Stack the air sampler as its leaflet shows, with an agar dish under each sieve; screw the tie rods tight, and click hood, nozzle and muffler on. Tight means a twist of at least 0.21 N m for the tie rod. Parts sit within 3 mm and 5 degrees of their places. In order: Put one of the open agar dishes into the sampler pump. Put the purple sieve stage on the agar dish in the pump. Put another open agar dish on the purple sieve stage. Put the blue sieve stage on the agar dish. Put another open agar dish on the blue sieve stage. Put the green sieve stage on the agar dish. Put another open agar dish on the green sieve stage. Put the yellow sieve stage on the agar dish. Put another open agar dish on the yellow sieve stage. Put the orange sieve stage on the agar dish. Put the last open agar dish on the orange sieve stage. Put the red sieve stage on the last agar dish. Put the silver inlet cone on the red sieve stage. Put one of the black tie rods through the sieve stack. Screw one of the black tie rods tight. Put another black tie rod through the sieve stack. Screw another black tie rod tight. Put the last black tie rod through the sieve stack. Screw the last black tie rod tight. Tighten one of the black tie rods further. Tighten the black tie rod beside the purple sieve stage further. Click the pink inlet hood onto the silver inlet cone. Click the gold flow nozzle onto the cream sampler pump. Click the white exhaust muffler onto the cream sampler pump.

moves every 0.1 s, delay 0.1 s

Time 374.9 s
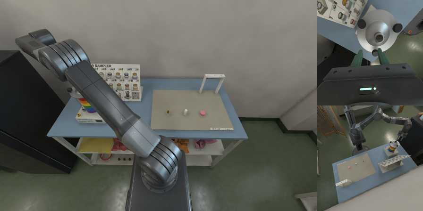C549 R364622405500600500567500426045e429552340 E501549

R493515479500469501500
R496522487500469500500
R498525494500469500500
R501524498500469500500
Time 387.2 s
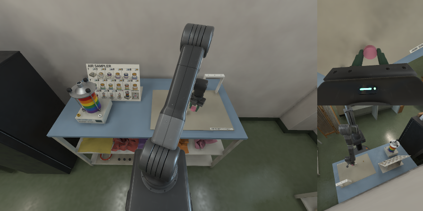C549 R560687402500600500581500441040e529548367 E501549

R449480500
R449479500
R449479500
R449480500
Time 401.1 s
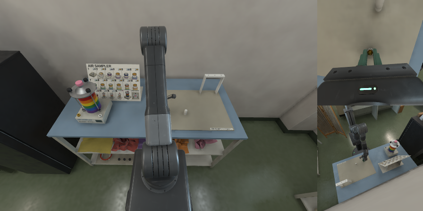C549 R516697402533594508524500403017e493553377 E501549

R497485498
R486479495
R469480490
R456485487
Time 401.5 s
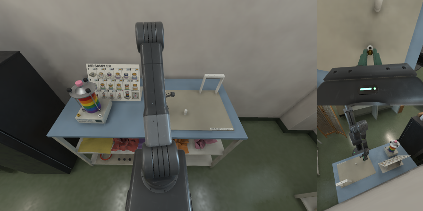C549 R512690401533594508524500403017e490549373 E501549

R451490485
R450492485
R450493485
R450492485500500500500
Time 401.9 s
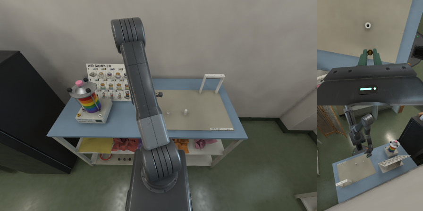C549 R491686395533594508524500403017e473544365 E501549

R450493485
R450493485
R450493485
R450492485
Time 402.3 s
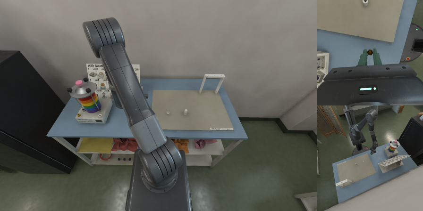C549 R470683389533594508524500403017e456542355 E501549

R450492485
R450492485
R450493485
R450493485
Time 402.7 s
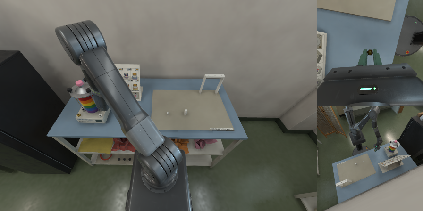C549 R447680383533594509524500403017e444541345 E501549

R451493485
R451492485
R450492485
R450492485
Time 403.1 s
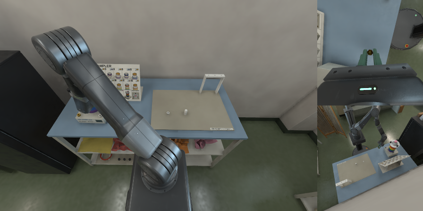C549 R426677376533594508524500403017e435542335 E501549

R451493485
R451493486
R450493488
R449493491
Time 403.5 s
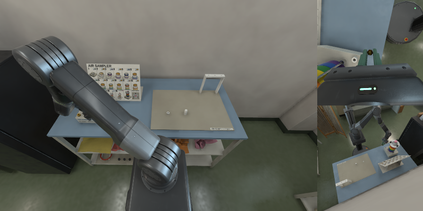C549 R404674370533594508524500403017e427545327 E501549

R449493495
R449494501
R450495509
R452497519
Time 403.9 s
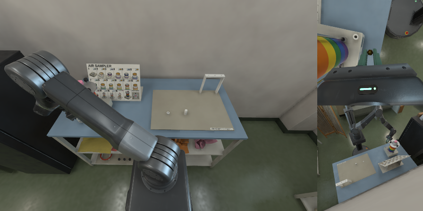C549 R382672370533594508524500403017e418553324 E501549

R456498527
R461501531
R464503532
R472507526
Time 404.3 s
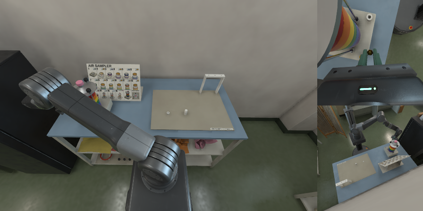C549 R363672381534594508524499403017e410569328 E501549

R483511516
R493510507
hold
hold
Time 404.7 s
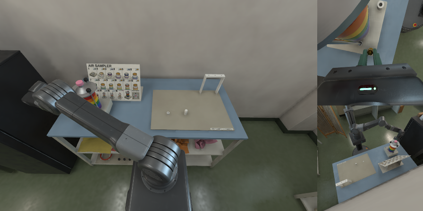C549 R356676387533594508524500403017e406584332 E501549

hold
R500499499
hold
hold
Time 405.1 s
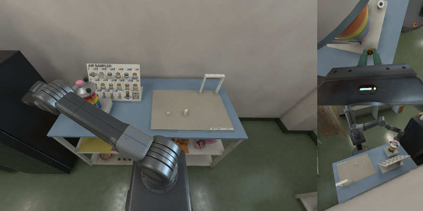C549 R356676387533594508524500403017e406585332 E501549

R501500499
R501502498
R501504498
R501504498
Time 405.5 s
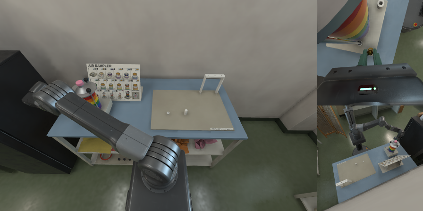C549 R356677387533594508524500403017e406585332 E501549

R501504499
R501504499
R501504499
R501504499
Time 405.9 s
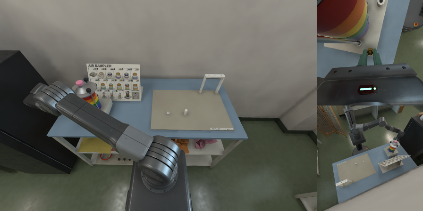C549 R356679387533594508524500403017e405586332 E501549

R501505499
R501505499
R501506499
R501507500
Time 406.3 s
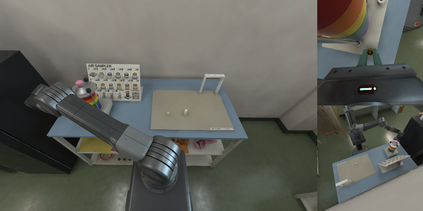C549 R356681387533594508524500403017e405588333 E501549

R501507500
R501508500
R501507499
hold
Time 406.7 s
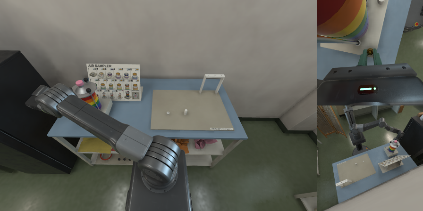C549 R356682387534594508524500403017e404589333 E501549

hold
R501502499
R501499500
R501498500
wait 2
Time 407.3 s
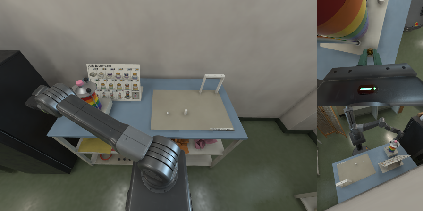C549 R356682387533594508524500403017e405589333 E501549

R501498499500500500515
hold
hold
hold
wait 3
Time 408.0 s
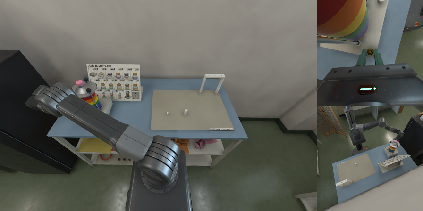C549 R356682387533594508524500403031e405588333 E501549

hold
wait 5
R502499499
hold
hold
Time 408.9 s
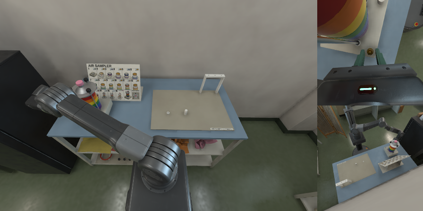C549 R356682387533594508524500403032e405588333 E501549

hold
R501488499500500500504
R502475499
R506462495500496502500
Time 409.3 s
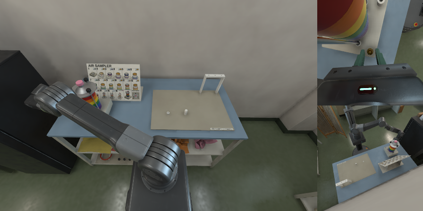C549 R356679387533594508524500403032e405587332 E501549

R513458488500492503500
R523465477498490506500
R533479468496488509500
R540490466495488511500
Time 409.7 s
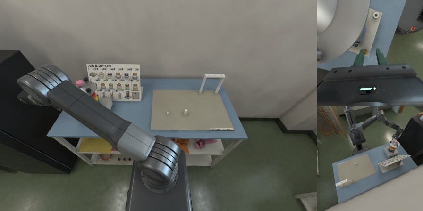C549 R363664380526596510536500407036e412566328 E501549

R543497468494488512500
R547502476493488512500
R551503484493488511500
R554504493495488508500
